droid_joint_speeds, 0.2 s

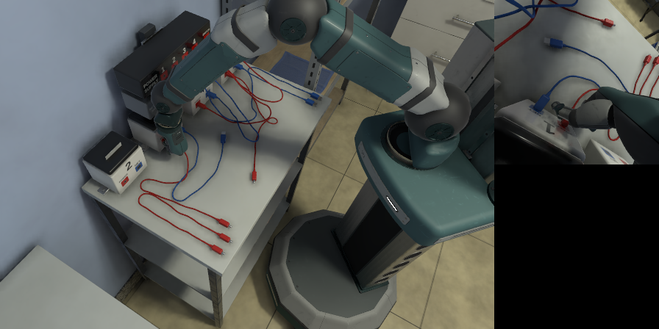R joints 28 56 84 32 -153, 586 -311 36, 43 -54 -72, -38 62 -69, 0, tips 64 47 112, 19 50 119, 5 40 64. Torso joints 714. Base. Camera 574 335 841, -20 -53 -82, -96 29 5

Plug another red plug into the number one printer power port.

[0.00, 0.00, 0.00, 0.00, 0.00, 1.00, 0.000, 0.000, 0.000, 0.007, -0.025, 0.004, 0.000, 0.000, 0.000, 0.000, 0.000, 0.000, 0.00]
